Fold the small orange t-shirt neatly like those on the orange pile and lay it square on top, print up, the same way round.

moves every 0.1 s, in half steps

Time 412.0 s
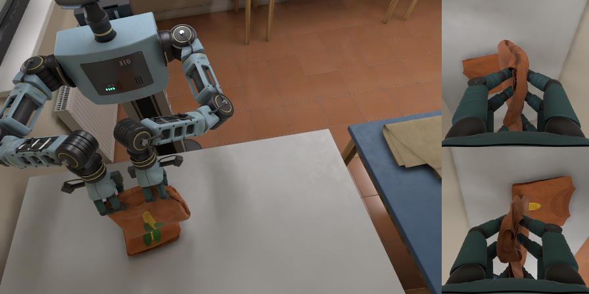C557 R414671315506597475476526594002t518489630i519508629m481508629r481489630e340639349 L444671322505597475519474405002t519510630i519492629m481493629r481509629e484658386

R486502472500492500500 L484502482500492500500e489478490
R486502468500492500500 L483504479500492500500e489478490
R486504470500492500500 L482504481500492500500e487478490
R488504472498492500500 L484504482500492500500e487478490
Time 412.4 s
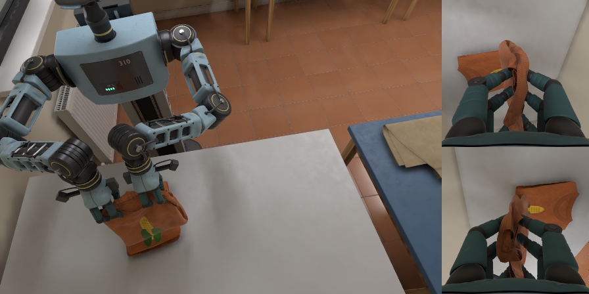C557 R412672310507597476472525593002t519489630i519508629m481508629r481489630e339639349 L442672319506597475523474406002t519510630i519492629m481493629r481509629e482654384

R487504474498492500500 L486504484500492500500e487478490
R489504476498492500500 L488504484498492500500e489482492
R491504479500492500500 L490504484498492500500e489482492
R493506481500492500500 L492506485500492500500e491482495
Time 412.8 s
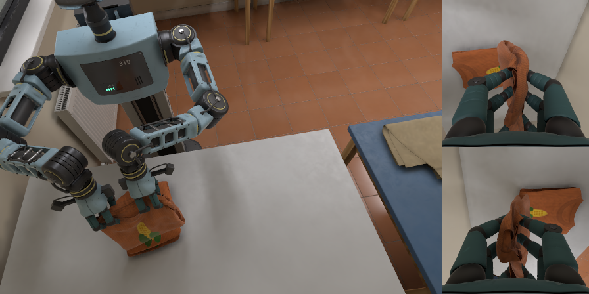C557 R411673306509597476468526591002t519489630i519508629m481508629r481489630e339640349 L440673316508597475527474407002t519510630i519492629m481493629r481509629e480651383

R492508483 L492508487e491482495
R494508485 L494508487e491484495
R494510485 L494510487e492488497
R494512487 L496512487e490494497
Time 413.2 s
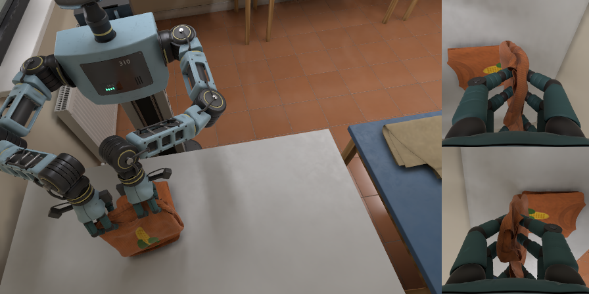C557 R410674302509597476466526590002t519489630i519508629m481508629r481489630e338640349 L438675313508597476529475408002t519510630i519492629m481493629r481509629e479649382

R496514487 L496512487
R496514487 L496514487
R495514489 L495514489
R497512492 L495512491
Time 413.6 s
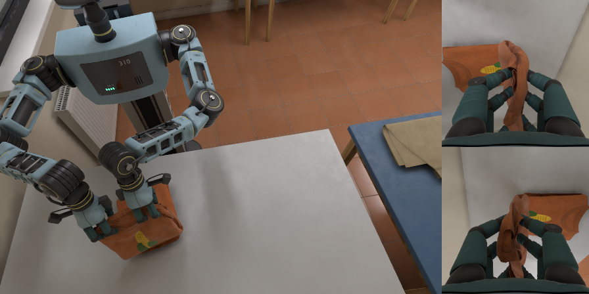C557 R409677300509597476466526590002t519489630i519508629m481508629r481489630e338641349 L438677311508597476529474408002t519510630i519492629m481493629r481509629e477649382

R497510495 L497510494
R498506498
L500502500498500502500
hold
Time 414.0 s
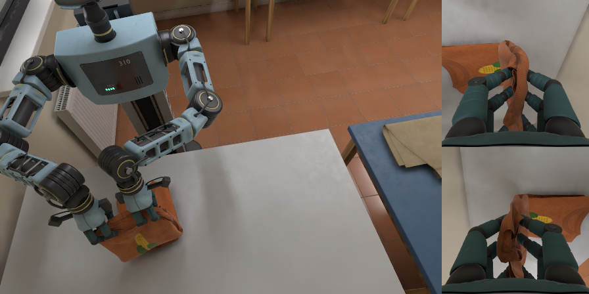C557 R408679299509597476466526590002t519489630i519508629m481508629r481489630e338642349 L437678309508597476529474408002t519510630i519492629m481493629r481509629e476649381

L502500502
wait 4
L501498504
hold
hold
